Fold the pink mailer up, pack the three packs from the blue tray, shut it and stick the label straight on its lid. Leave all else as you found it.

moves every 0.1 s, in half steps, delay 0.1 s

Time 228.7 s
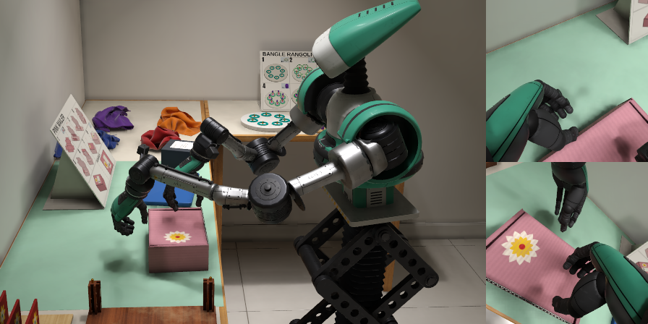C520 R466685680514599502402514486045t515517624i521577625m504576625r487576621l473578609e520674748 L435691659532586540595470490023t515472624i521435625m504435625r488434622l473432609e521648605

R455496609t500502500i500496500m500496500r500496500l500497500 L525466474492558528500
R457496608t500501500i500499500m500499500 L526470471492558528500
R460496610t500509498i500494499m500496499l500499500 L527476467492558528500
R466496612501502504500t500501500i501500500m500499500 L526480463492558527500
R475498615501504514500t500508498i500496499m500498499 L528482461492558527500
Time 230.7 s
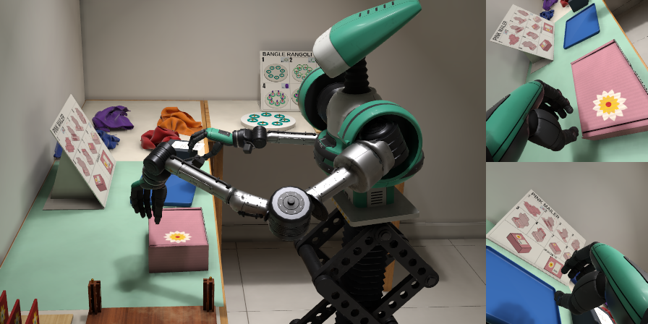C520 R468688788428569510431428503030t515524625i521569626m504569626r487570621l472572609e603667777 L450678640500600500539500408023t515472624i521435625m504435625r488434622l473432609e531648585

R574526590501508541500
R561530597501510541500
R541532606500508535500
R515532609500506527500
R497532612500504516500
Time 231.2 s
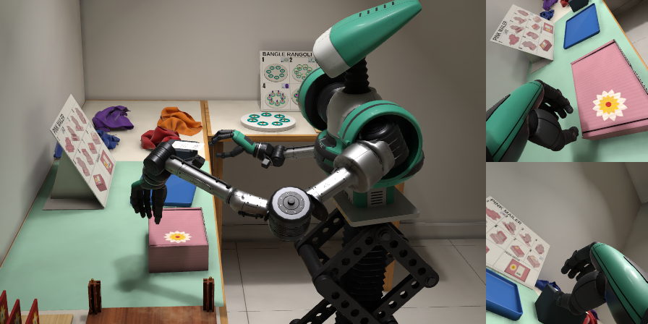C520 R483692813410540516460409506030t515524625i521569626m504569626r487570621l472572609e607667774 L450678640500600500539500408023t515472624i521434625m504435625r488434622l473432609e531648585

R487532612
R488524589
R492510547
hold
hold
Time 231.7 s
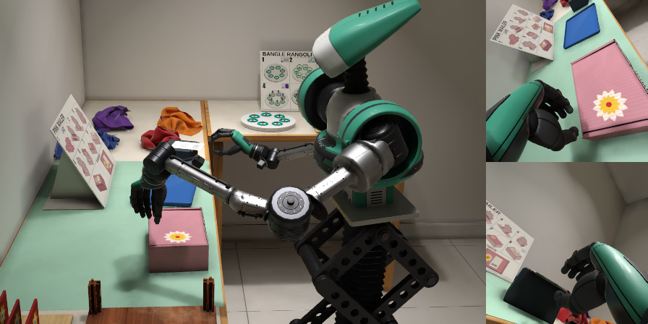C520 R480697836407534517467406506030t515524625i521569626m504569626r487570621l472572609e592667783 L449678640500600500539500408023t515472624i521434625m504435625r488434622l473432609e531648585

hold
R476506501t500503500i500496500m500496500r500497500l500497500
R451510503t500506500i500494500m500494500r500495500l500495500
R436506507i500494500m500494500r500495500l500495500
R441502511t500505500i500494500m500494500r500495500l500495500
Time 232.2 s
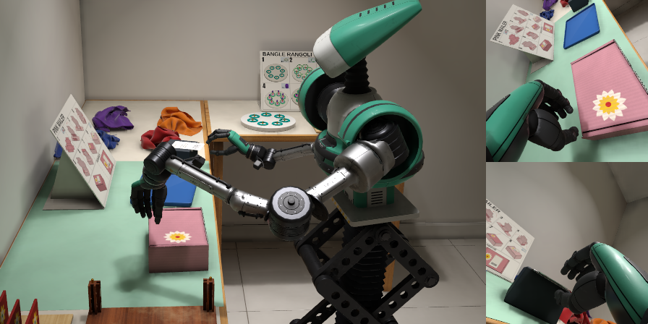C520 R476698835407534517467406507024t515527625i521566626m504566626r487567621l472569609e588669784 L450678640500600500539500408023t515472624i521435625m504435625r488434622l473432609e531648585

R463500509t500504500i500494500m500494500r500495500l500495500
R486498503t500505500i500494500m500494500r500495500l500495500
Rt500505500i500494500m500494500r500495500l500495500
R502498500500502500500t500505500i500494500m500494500r500495500l500495500
Rt500505500i500493500m500494500r500495500l500494500
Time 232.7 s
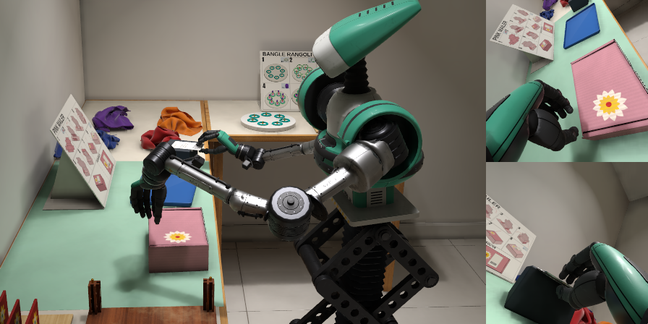C520 R468698837408534518467406507006t515535625i521556626m504556626r487558622l472561609e581670785 L450678640500600500539500408023t515472624i521435625m504435625r488434622l473432609e531648585

Rt499505500m500498499r500495500l500494500
Rt499505500i500498499r500495500l500495500
Rt500503499i500496499m500496499r500493500l500494500
Rt501509496i499492497m500494498r500494500l500494500
Rt502515493i499488495m501493497r501497499
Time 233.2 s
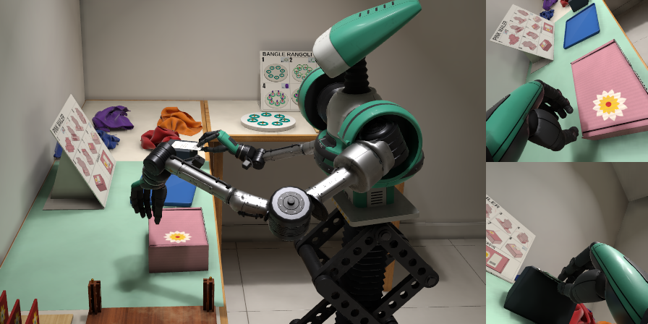C520 R468698837408534518467406507000t515539625i521553626m504554626r487552622l472553610e581670785 L450678640500600500539500408023t515472624i521435625m504435625r488434622l473432609e531648585

Rt502518493m501494497r501496498
hold
Rr500497499
hold
hold
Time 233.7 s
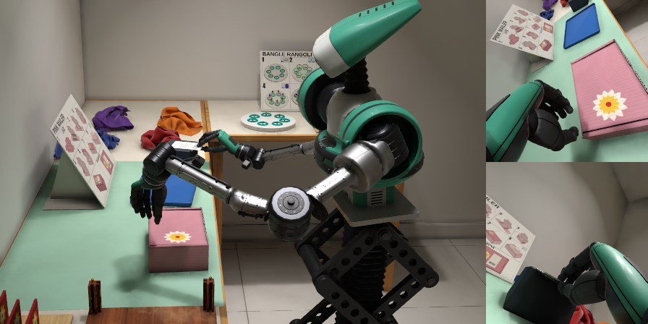C520 R467698837408534518467406507000t515540624i522551625m504552626r487550622l472549609e581670785 L450678640500600500539500408023t515472624i521434625m504435625r488434622l473432609e531648585

Re501508494
Rr501496498e496522481
Re491532469
Re488534466
Re486532466
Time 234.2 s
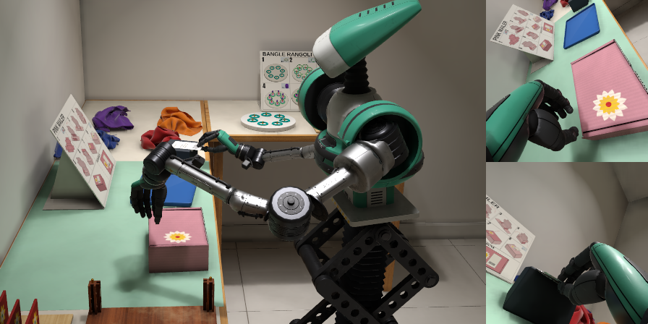C520 R467698837408534518467406507000t515540624i522551625m504552626r487550622l472549609e580674781 L450678640500600500539500408023t515472624i521434625m504435625r488434622l473432609e530648585

Re482532465
Re480530466
Re476528467
Re474526467
R516498496e493520471
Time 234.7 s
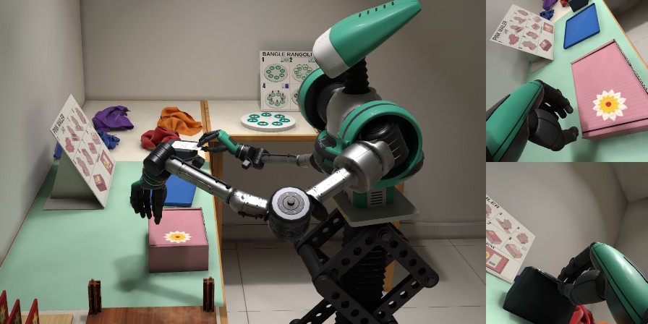C520 R467698837408534518467406507000t515540624i522551625m504552626r487550622l472549609e576681773 L450678640500600500539500408023t515472624i521435625m504435625r488434622l473432609e530648585

R533490492e523512476
R547476489
R552462486
R542452488i498490496m500494497r500499499
R529452491
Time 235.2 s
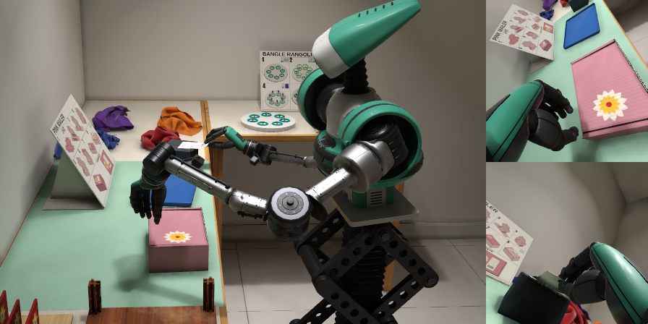C520 R475693835408534518467406507000t515541624i522551625m504552626r488547620l472549609e581683767 L450678640500600500539500408023t515472624i521435625m504435625r488434622l473432609e530649585

R520442479500498498500
R514426456501498498500
R504426429501500496500
R493442409502500491500
R482466395501500487500
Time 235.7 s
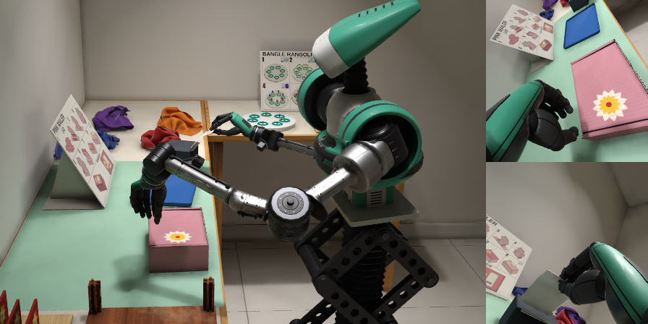C520 R479677825409537518464407507000t515541624i521551626m504552626r487548621l472549609e595680765 L450678640500600500539500408023t515472624i521435625m504435625r488434622l473432609e530648585

R473484391501498487500
R469494392499496488500
R470496394499494488500
R470494394501492487500
R469494392501490487500
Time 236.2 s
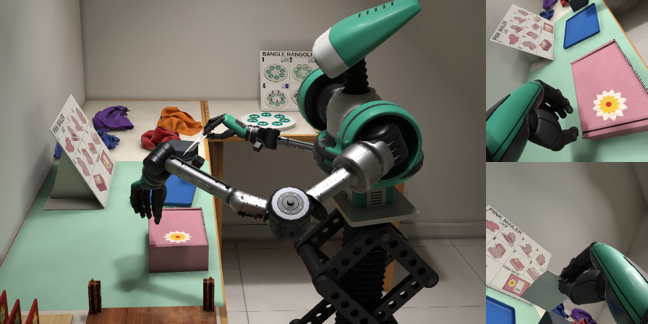C520 R474674798413547517453412505000t515541624i521551626m504552626r487548621l472549609e606676762 L450678640500600500539500408023t515472624i521435625m504435625r488434622l473432609e530648585

R469494392500488490500
R471496394498490492500
R471496394497490497500
R471496392498490498500
R469494394498490500500e473518498
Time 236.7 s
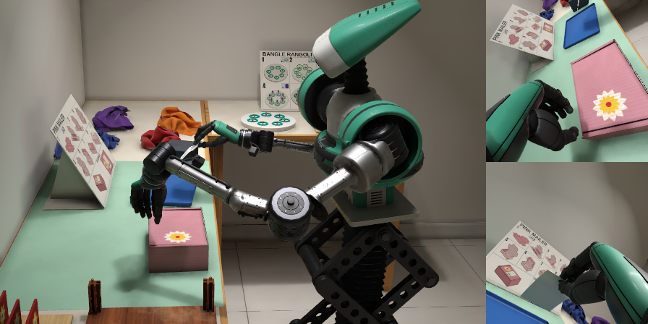C520 R468673770415552510447415501000t515541624i521551626m504552626r487548621l472549609e606674765 L450678640500600500539500408023t515472624i521435625m504435625r488434622l473432609e530648585

R471494394498490500500e469520499
R471496394498490500500
R471498394498490500500t502515494i499489496
R473496393498490500500
R481498391498490498500
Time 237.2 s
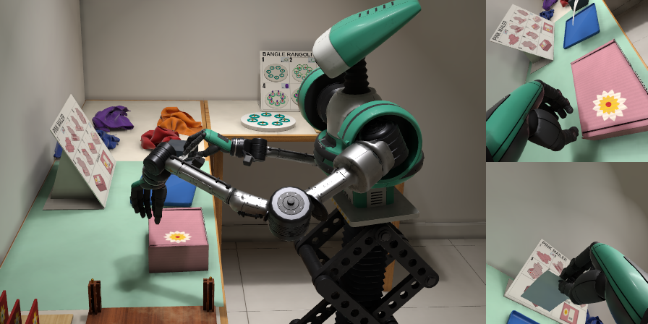C520 R461672740415552502448415498000t515541624i521551626m504552626r487548621l472549609e596682761 L450678640500600500539500408023t515472624i521434625m504435625r488434622l473432609e530648585

R489500392498490498500e469524472
R497502390498490500500e478522460
R505504390498490502500e489520451
R512508391497490507500e498516447
R514510392496490511500e504512446
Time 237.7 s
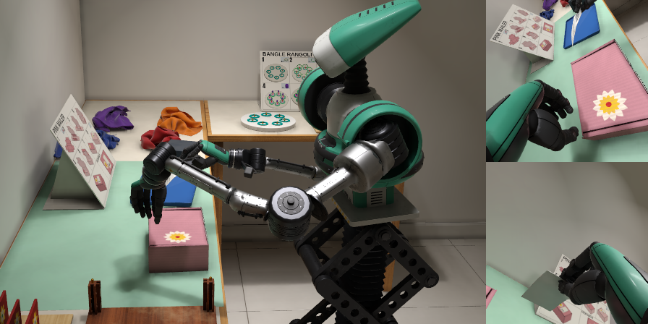C520 R462673714415552495448414495000t515541624i521551626m504551626r487548621l472549609e591687752 L450678640500600500539500408023t515472624i521435625m504435625r488434622l473432609e530648585

R514510390497490515500e500508455
R515510388497492515500e478508486
R515510388497492515500e450512522
R514510390498494517500e431516528
R512510393498498517500e423516512
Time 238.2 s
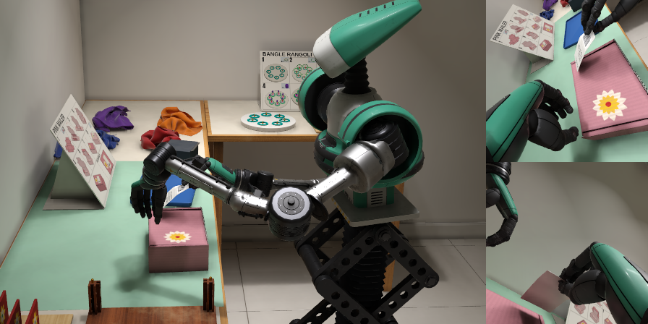C520 R467675686409540488460409495000t515541624i521551626m504551626r487548621l472548609e588690745 L450678640500600500539500408023t515472624i521435625m504435625r488434622l473432609e530648585

R511506422498500511500e441510501
R506502462
R503500493500498500500
hold
hold
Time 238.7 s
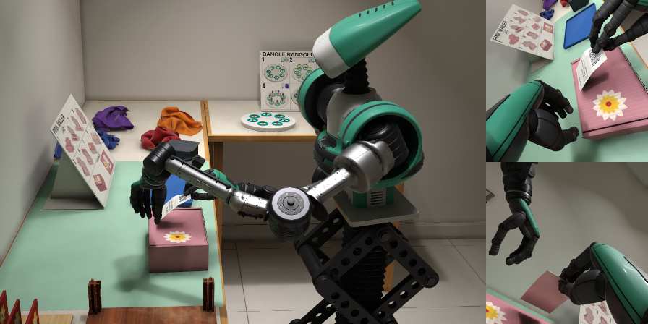C520 R469676673407534487466406496000t515541624i521551626m504551626r487548621l472548609e576692746 L450678640500600500539500408023t515472624i521435625m504435625r488434622l473432609e530648585

hold
R493510504
R487522507
R490530509
R499532506
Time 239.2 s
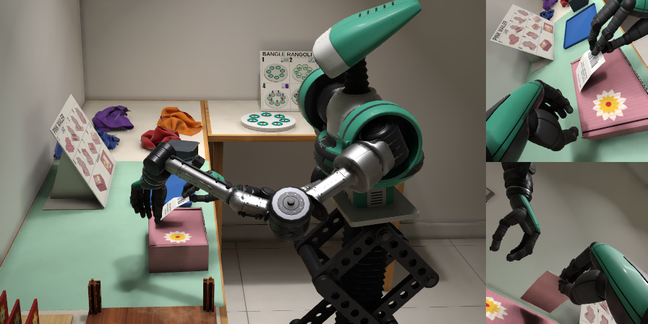C520 R467679674407534487466406496000t515541624i521551626m504551626r487548621l472548609e575692747 L450678640500600500539500408023t515472624i521435625m504435625r488434622l473432609e531648585

R509532504
R515532503
R517530502500502500500
R516528500
R511518502t501515494
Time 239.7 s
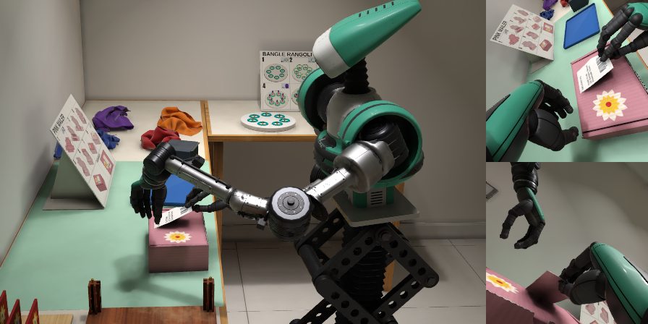C520 R470686675407534488466406496000t515541624i521551626m504551626r487548621l472548609e575691750 L450678640500600500539500408023t515472624i521435625m504435625r488434622l473432609e531648585

hold
hold
hold
R500500498500498500500 L502510545t500506500i500494500m500494500r500494500l500494500
R500500498500494500500 L504520589m500493500
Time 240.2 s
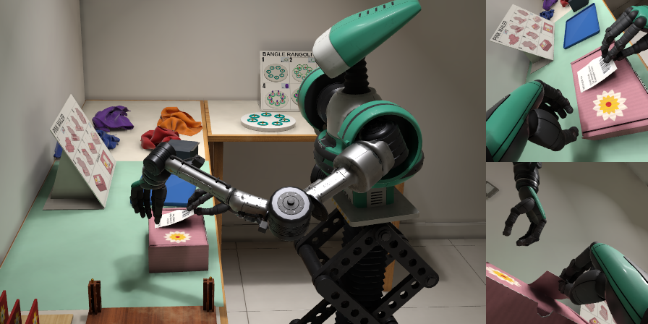C520 R471688675407534488466406496000t514541624i521551626m504551626r487548621l472548609e575691751 L450678640500600500539500408023t515472624i521434625m504435625r488434622l473432609e531648585

L507528619l500495500
L506528616m500498500r500498500l500498500
L513542602
L518552580
L517548545
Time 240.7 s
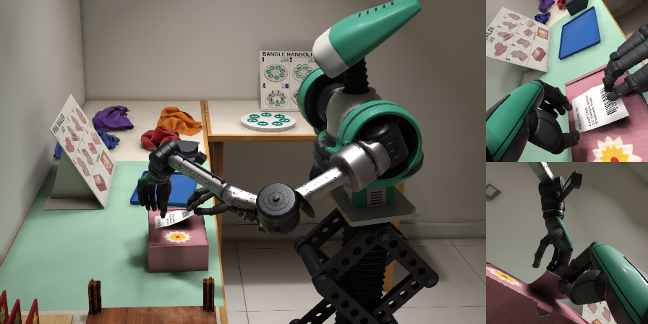C520 R471688675407534485466406495000t514541624i521551626m504551626r487548621l472548609e575691752 L450687667500600500539500408035t515478624i521429625m504428626r488428622l473426609e525652598

L506534519
L500526502
L500524500
L502516500
L502508500
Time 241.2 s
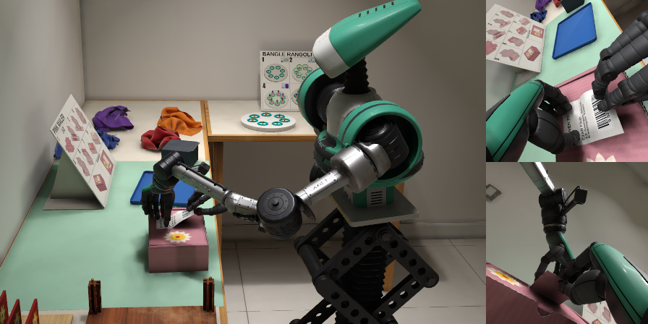C520 R471688675407534485466406495000t514541624i521551626m504551626r487548621l472548609e575691752 L451694671500600500539500408035t515478624i521429625m504429625r488428622l473426609e526656601

hold
Lt501500500
Lm500499500
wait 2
Rt501507498i500494498m500498499 Lt502500501
Rt500501500i500499500m500499500
Rt500499500i500501500m500501500r500501500l500501500 Li501499501
Rt500499500i499502500m500502500r500502500l500502500
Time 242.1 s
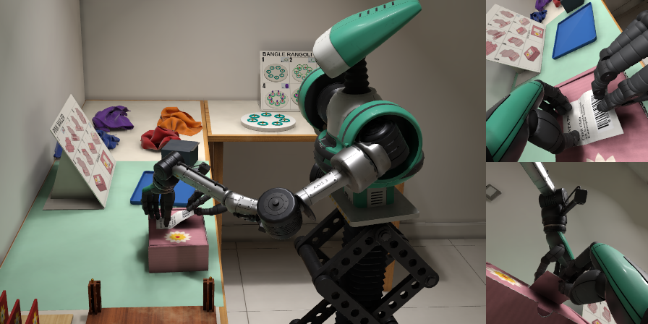C520 R471688675407534485466406495000t514540624i521551626m504552626r487548621l472548609e575691752 L451694671500600500539500408035t514478624i521429625m504428625r488428622l473426609e526656601

Rt500498499i500503500m500503499r500503500l500503500
Rt500497500i500503500m500503500r500504500l500504500 Lt502500500
Rt500490500i500511500m500509500r500509500l499510500
Rt501487500i500511500m500510500r500509500l499513500 Li499500500
Rt501487500r500511501l500509500 Li499500499
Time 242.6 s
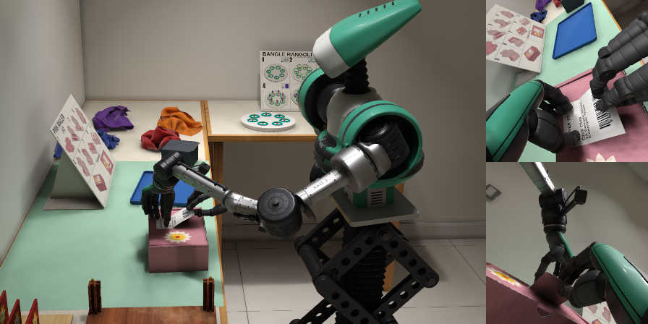C520 R471688675407534485466406495011t514533624i521559626m504559626r487556620l472556609e575691752 L451694671499600500539500408035t515478625i521428626m504428625r488428622l473426609e526656601

Rt501491500l500508500
Rt501495500l501504500
Rt501498500
Rt501500500 Lt503500500
Rt501502500 Li501500501
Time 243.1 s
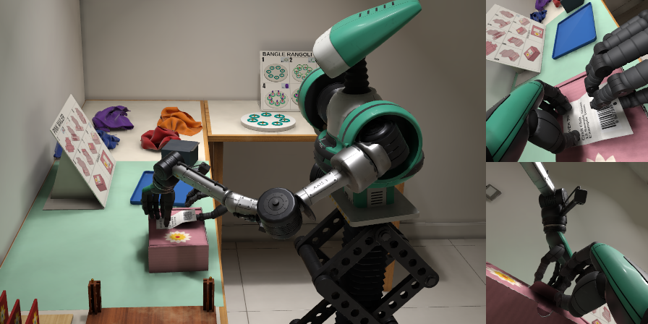C520 R471688675407534485466406495028t515522624i521565626m504564625r487564621l473566609e575691752 L451694671500600500539500408035t515478624i520428625m504428625r488428622l473426609e526656601

Rt501503500
Rt501504500
Lt502500500
Rt501503500
hold
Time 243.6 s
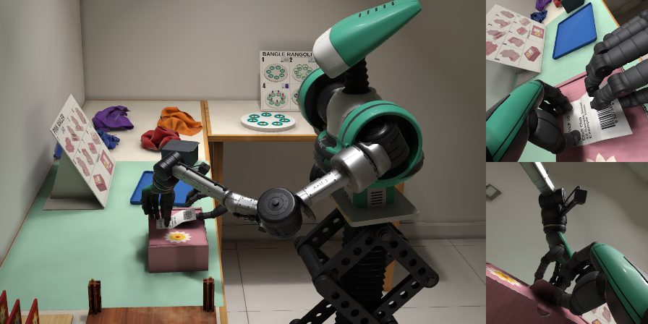C520 R471688675407534485466406495024t515525624i521565626m504564625r487564621l473566609e575691752 L451694671499600500539500408035t516478624i521429626m504428625r488428622l473426609e526656601

Rt501502501 Li500499500
Lt501500500
hold
Rt501501500
hold
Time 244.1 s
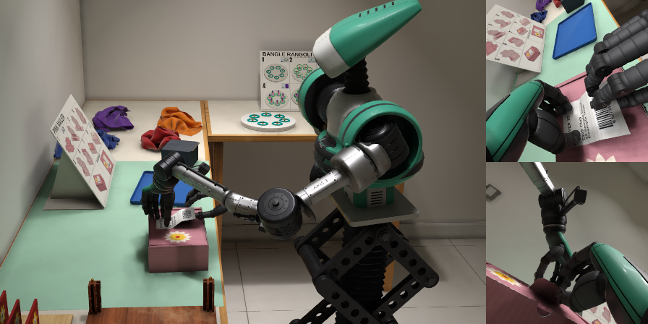C520 R471688675407534485466406495022t515528625i521565626m504564625r487564621l473566609e575691752 L451694671499600500539500408035t516478624i521429625m504428625r488428622l473426609e526656601

R502500500
R513498501 Lm500501500
R525498502 Li500499500
R533498503t501500499
R534500505t500501500 Lt500500501
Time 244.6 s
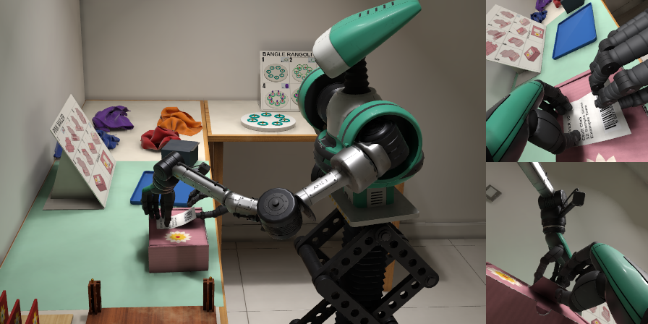C520 R473688675407534485466406495022t516528625i521565626m504564625r487564621l473566609e576690753 L451694671499600500539500408035t516478624i521429625m504428625r488428622l473426609e526656601

R533500503t499501500
R530498503 Li500499500m500500501
R519500502
Lt500500499i500501500
Li500501500
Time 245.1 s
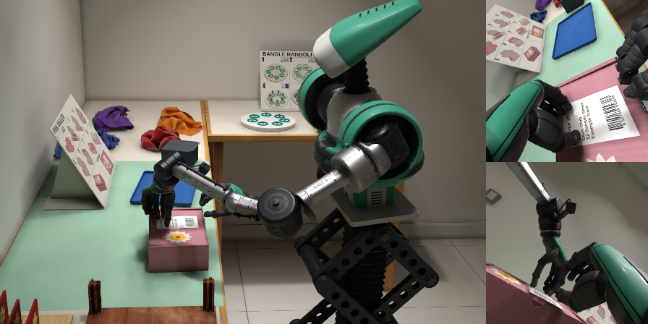C520 R481688676407534485466406495021t515529625i521565626m504564625r487564621l473566609e580689756 L452694671499600500539500408035t516478625i521427625m504429625r488428622l473426609e526656601

hold
R500500500 Lt499500500
R501498520502498498500 L505498497
R501494557501496496500 L514484499m500499500
R494492590502492491500e518460580 L525480500m500499500e504494481
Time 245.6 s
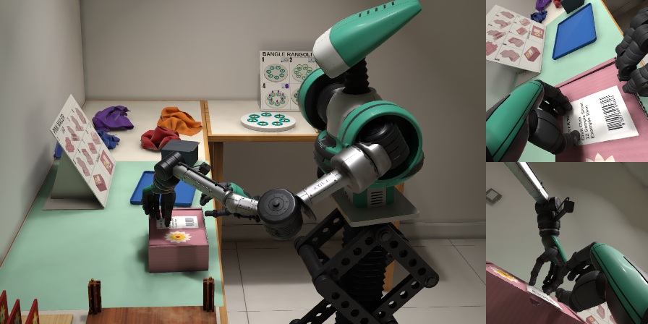C520 R481688679408535485465406494020t515529625i521565626m504564625r487564621l473566609e581688757 L452694671500600500539500408035t515479624i521428625m504428626r488428622l473426609e526656601

R483490603503488487500 L532490505
R468488602505486485500 L529508502
R456486596505486485500 L517522502
R450486594503486485500 L502520500
R448486594503486485500 L500514500
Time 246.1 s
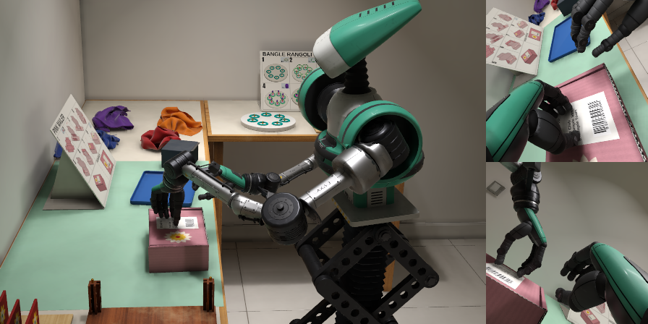C520 R473686703415546476456411487020t515529625i521565626m504564625r487564621l473566609e581675780 L458694672499600500539500408036t515479624i521428625m504428625r488428622l473426609e529657597

R448486594505486485500 L506498499
R448486594505486485500 L518482500
R457488573503490487500 L529478502
R478492538 L535490502
R496498509502500498500 L531510501
